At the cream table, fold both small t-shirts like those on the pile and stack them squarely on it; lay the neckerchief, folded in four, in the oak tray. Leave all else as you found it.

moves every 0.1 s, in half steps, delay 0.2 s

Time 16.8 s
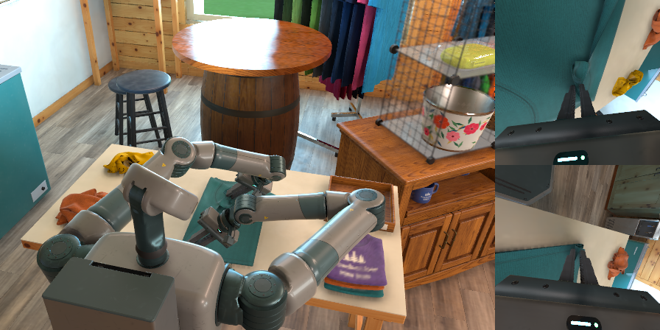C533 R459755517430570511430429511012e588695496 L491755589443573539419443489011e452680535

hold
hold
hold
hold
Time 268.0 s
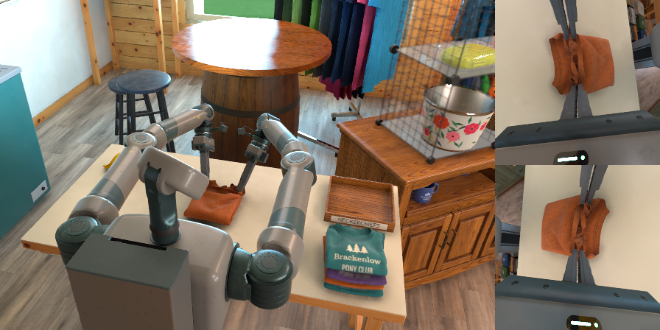C533 R500751590462580453523557579004e545692538 L468751599508579440478443421004e418695567

R505506514531502491500e551464481 L501506512531500491500
R507504515535502490507 L503504513535500490507
R508502517537502489512 L505502516537498489513
R508500519538500491500 L508500519537500486500e432476497
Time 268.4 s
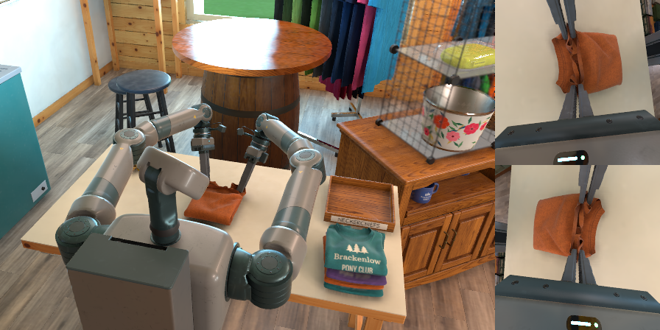C533 R500753593465587465525545586006e552688536 L468753602510587452475455414010e409692568

R507498522538500491518 L508500524537500486506
R508498529537500492500 L509498528536500487500
R509496534535500490507 L510496533536500487506
R512494539533500490500 L511492537533500490500
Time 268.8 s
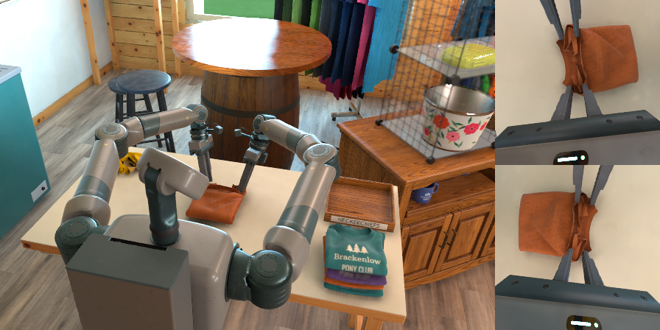C533 R502753596471595486527522594024e561681531 L470753606517595473472478407025e396687567

R512486539531500491507 L511486540531500491507
R516466533524500494500 L507464535522500493500
R517444522515500496508 L501446527515500496509
R515428506 L493428513
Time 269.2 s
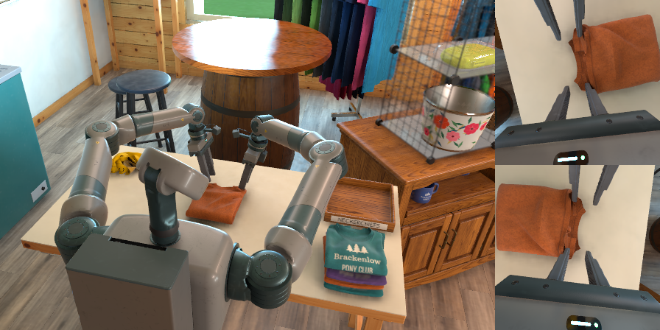C533 R504752603476597505528502596038e565676529 L471752613523597492471498404038e389684566

R511422491500498497509 L486422498502502503508
R506418472498496497500e496454488 L480416480
R504416459496494495504 L476418466499504506505
R502424453 L474426460498504504500
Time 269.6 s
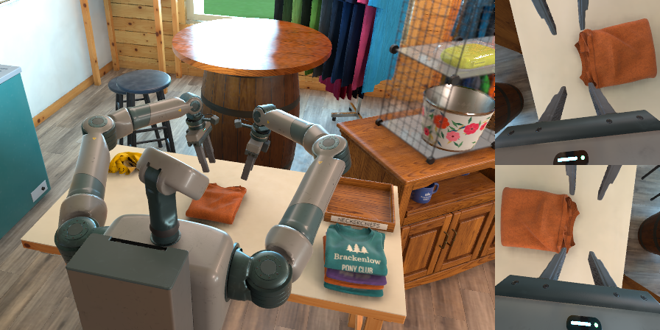C533 R506740605478597509527498596055e566670526 L470740615523597496471503404055e388679565

R500440457496496498500 L479440463498504504500
R501464472 L486464475e495478494
hold
hold
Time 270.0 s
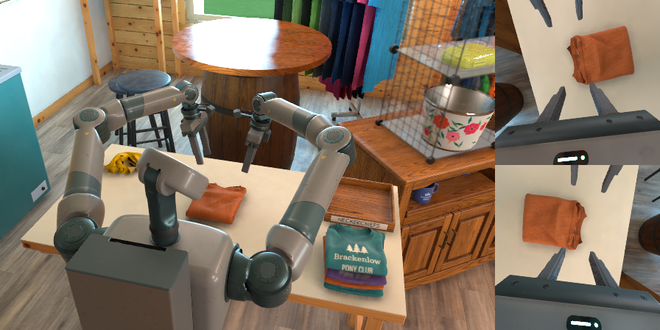C533 R506728597479598506525499597059e568662522 L466728609521598495469502405060e384672563

hold
hold
L499496496
hold
R495500494500502497508 L489496499
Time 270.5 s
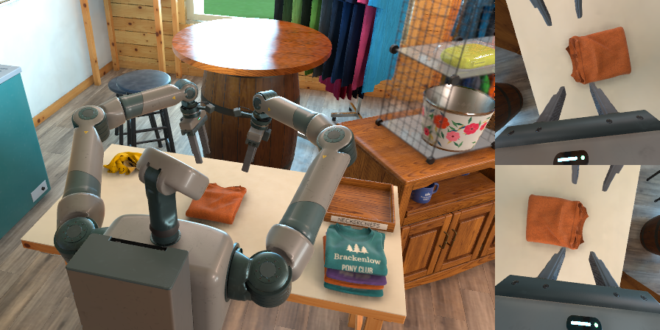C533 R507727597479598505524500597059e568661522 L466727608520598494469501405060e383670562

R486502488499502496500 L468492502
R470506480499502493518 L440484504
R456512473498502491500 L412478505499500498500
R447520468497504490515 L398476503499498496500
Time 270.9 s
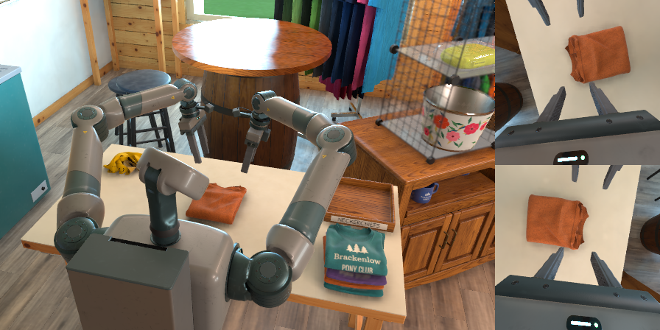C533 R506727596480598505525500597067e568660522 L464727608520598494468501405060e382670562

R445524464496504488500 L396480502
R446528463496504488514 L402484498498500497500
R447530465496502488500 L411488496499500498500
R448534462496502488507 L419492490498500497497e442504477
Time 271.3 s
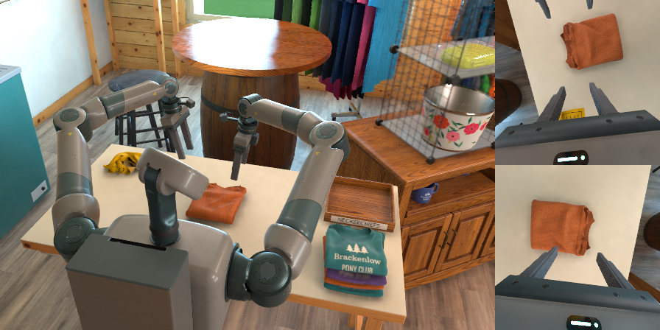C533 R497730591486599504527500596098e562658524 L447723609522597494469501405060e369670558

R444540460494500489500 L423494489
R443546459494500489507 L428496485499500496500
R448550462494500492500e443510524 L434498480
R460552471494500492500e453516521 L447498478498500497500
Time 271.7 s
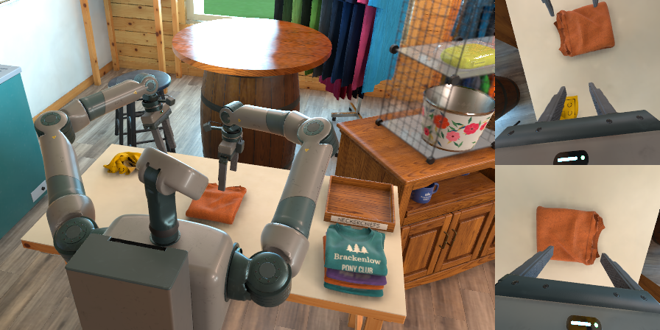C533 R488736585494600502528500596119e554657527 L432722609524597493469501405057e357671554

R478550482 L459500476499500498500
R493548491498500497500 L472502476
R500546497 L479508476
R502540499 L483508478
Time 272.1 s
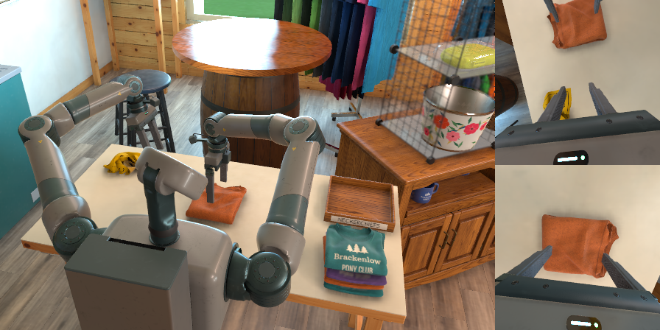C533 R480746580499600498528502596126e546659530 L422722605526596493469501405057e347673549

R500532497 L488510481
R502522496 L495506486
hold
hold
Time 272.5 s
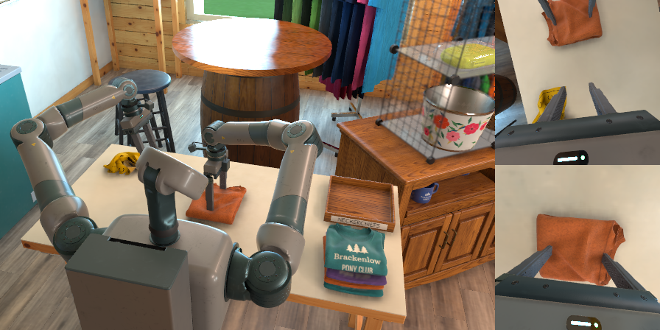C533 R480753580500600497528503596126e545663532 L418724602526596493469501405057e343674546

R502498499
hold
hold
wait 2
R503498500
